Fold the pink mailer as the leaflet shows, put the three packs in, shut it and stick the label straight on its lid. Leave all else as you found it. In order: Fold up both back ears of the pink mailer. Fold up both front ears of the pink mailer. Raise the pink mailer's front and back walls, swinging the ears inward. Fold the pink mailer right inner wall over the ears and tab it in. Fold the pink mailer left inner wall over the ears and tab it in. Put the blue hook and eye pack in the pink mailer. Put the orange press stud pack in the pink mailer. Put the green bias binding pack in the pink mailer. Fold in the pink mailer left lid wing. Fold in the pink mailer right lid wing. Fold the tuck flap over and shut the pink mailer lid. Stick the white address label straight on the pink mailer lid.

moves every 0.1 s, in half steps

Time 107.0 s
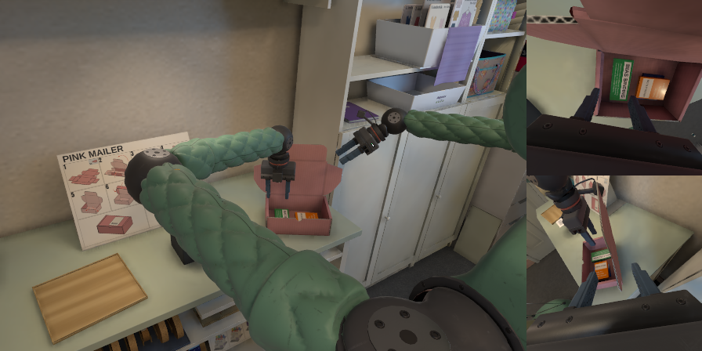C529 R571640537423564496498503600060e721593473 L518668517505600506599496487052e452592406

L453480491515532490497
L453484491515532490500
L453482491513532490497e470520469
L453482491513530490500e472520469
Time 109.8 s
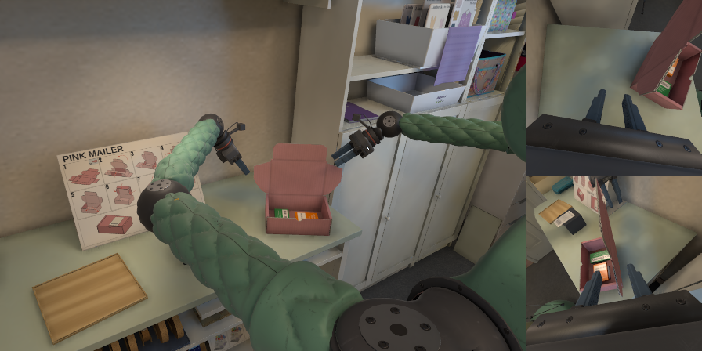C529 R566644537423564497498503600037e718594474 L491660546554582518533498406031e455610408

R449538494502500500480
R453536493
R461530495500500500495e450520524 L504496498
R471520495e460514519 L518496496
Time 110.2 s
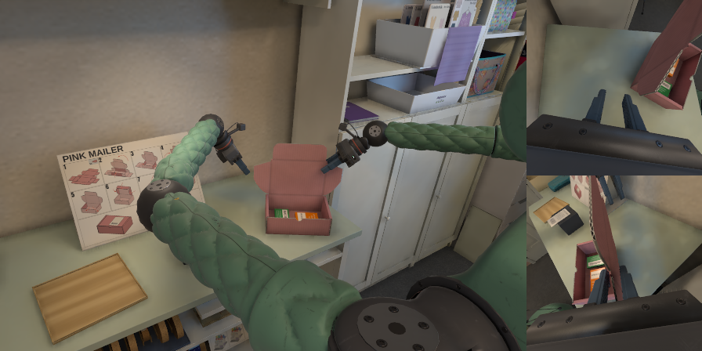C529 R557652537423564496497503600020e711597478 L491660546555582518533498406031e455610408

R479512496500502500480e469514514 L533496492
Re475514511 L541496491
L539494489
R498500498 L523498477
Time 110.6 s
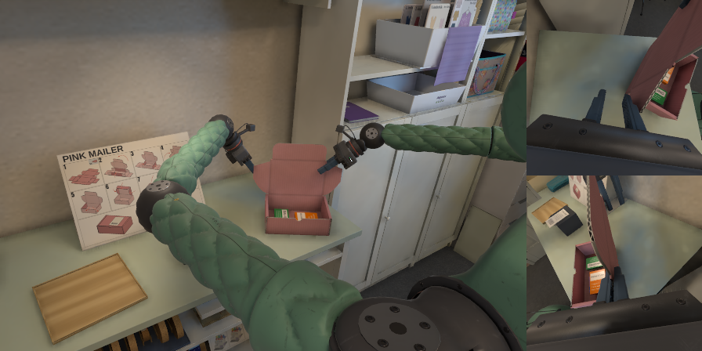C529 R555653536423564497498503600002e708598479 L500660544554582518533499406031e455610407

L506498463502500500519
L503496459503504494500
L510496463503510490530
R498500500500502500500 L528496466504516481500
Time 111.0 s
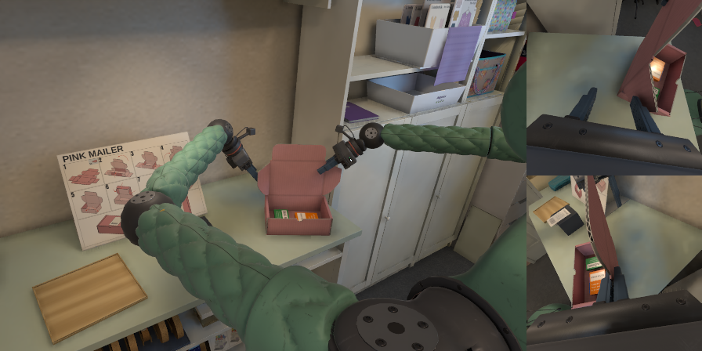C529 R555653536423564495496503600002e708598479 L502660536559579517529499404060e449614401

L547496468505522475486e519542510
L559496475503524475500e532540518
L562496483503522475467e541540527
L557496491503520475500
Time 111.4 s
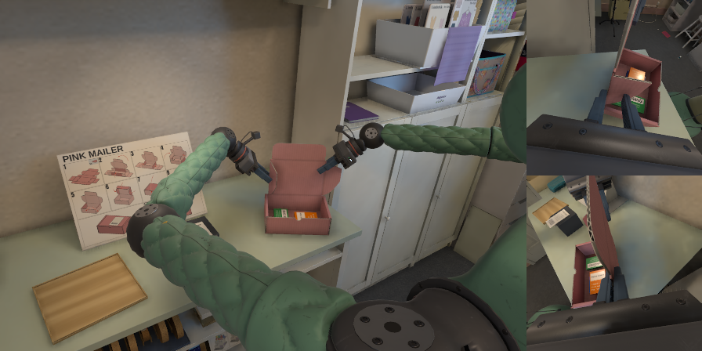C529 R555653536423564496498503600002e708599479 L513660532575566508512498401027e451621401

L546498501501520478488
L537498508500516484500
R498500498502504500532 L527498507501508490500
L514498502501504494500
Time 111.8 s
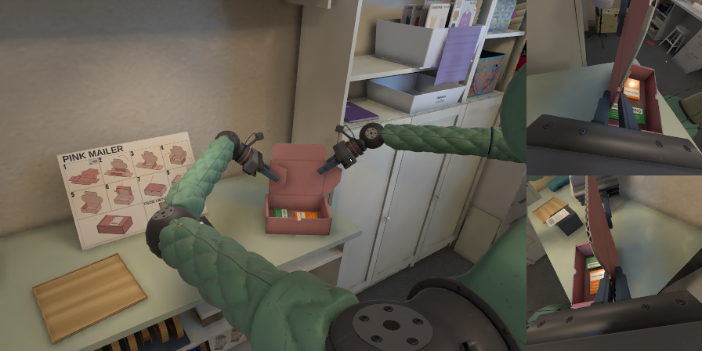C529 R555654536423564497498502600017e708598479 L520660534582558501503498400015e458626406

hold
L502496498
R504490498500500500500
R518480498
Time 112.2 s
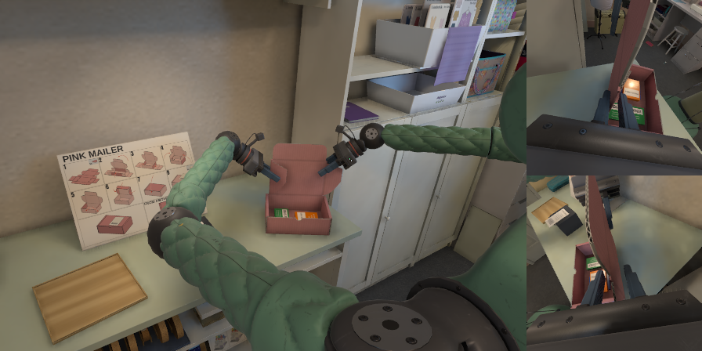C529 R555653536423564497498502600034e709598479 L520661534582557500502498400015e459626407

R536466500e511494495
R554450500e527488487
R567442502500504498500e536482482
R562458515499512490500
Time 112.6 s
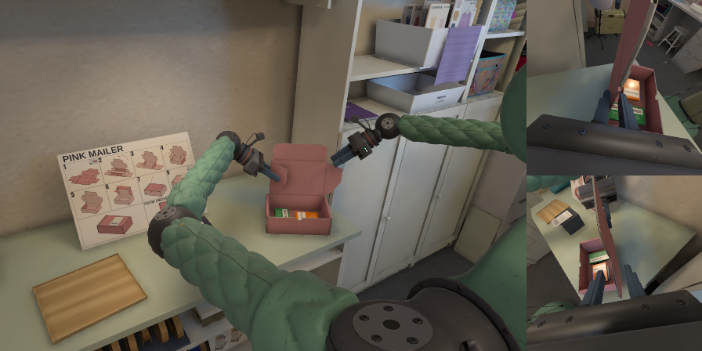C529 R568643538424565499501503600034e718594474 L520661534582557500502498400015e459626407

R550476528498520480496
R536492532497524476500
R526504533499528476500
R518522530499526476500
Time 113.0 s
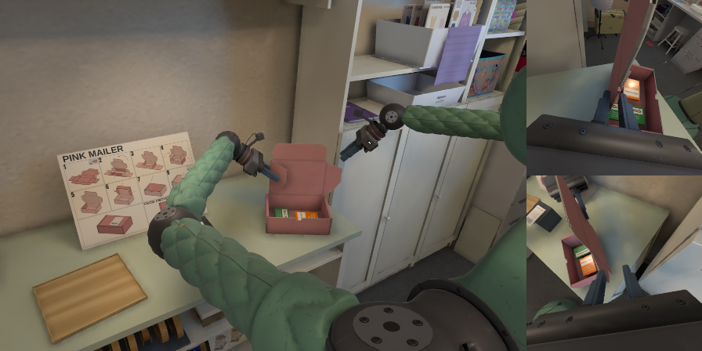C529 R576643545437577511520502598030e719586473 L520661534582557500502498400015e459627407

R511536527500524480500e458484523
R500554516498516486500e458496523
R486560502
R483560496
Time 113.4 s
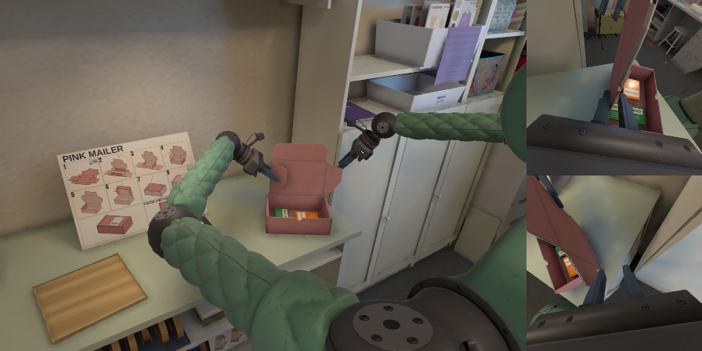C529 R575656549445582515529502596030e714585476 L520661534582557500502498400015e459626407

R485542496
R492520497502500500500
R498502496
hold
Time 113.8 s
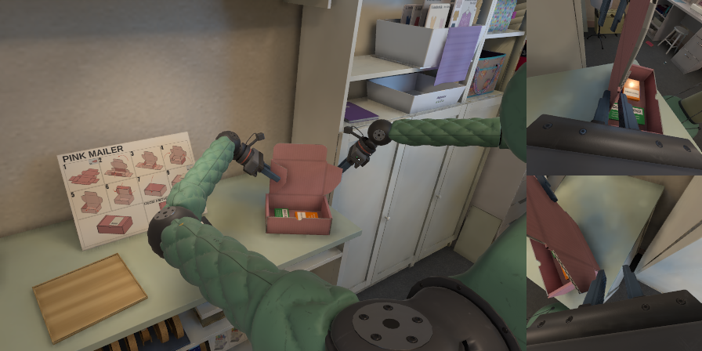C529 R574660549445582516529501596030e712587477 L520660534582557500502498400015e459626407

hold
R499496490 L502496500500500500492
R500496484 L502496502500500500492
R502496480 L502496500500500500492
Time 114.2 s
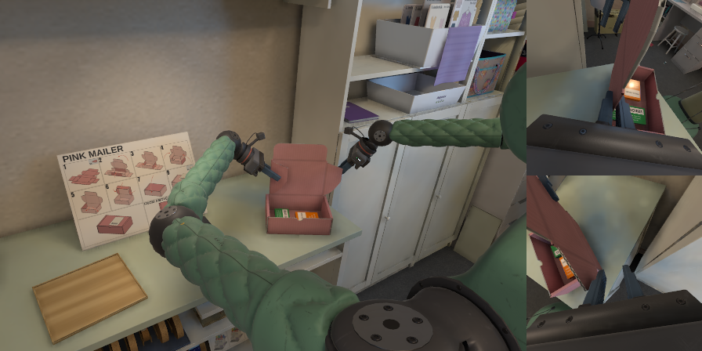C529 R574660547445582516529501596030e713587477 L521660535582557500502498400007e460626407

R501496478
R499496476
R498496470500500500520e494498503
R494496466500496504500
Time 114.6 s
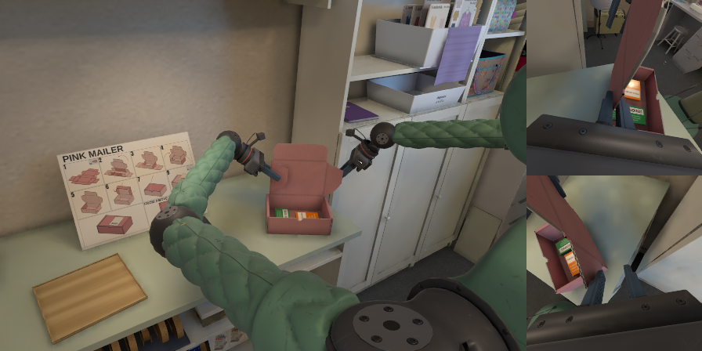C529 R574660542444582516529501596045e715586476 L521661535582557500501498400007e460626408

R488496465501490510526
R472496465504484518500
R456496467505478524486
R440496473503476526500
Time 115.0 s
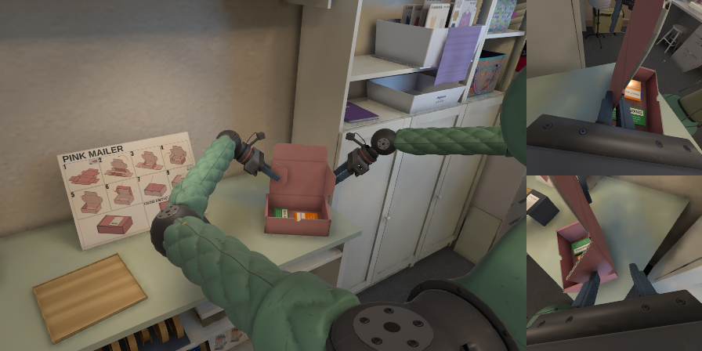C529 R567660535432572510516502599046e717591475 L521660535582558499500498400008e460626408

R437496479503478526474e464550518
R444496488501480524500
R453496497501482522488
R466498504500488518500
